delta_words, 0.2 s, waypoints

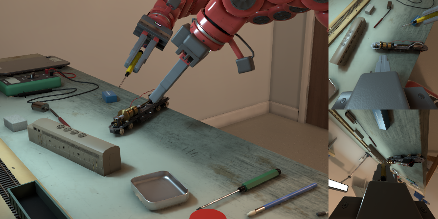R -72 194 879, -36 46 -81, 85 52 -8, 10. L -18 216 718, -60 77 22, 34 -1 94, 0. Camera 1140, -1 32 95, 100 3 0

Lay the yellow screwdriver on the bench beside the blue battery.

R left 4 down 4 away 2 tipnear 6 cw 10 tipright 5 close 9 L right 0
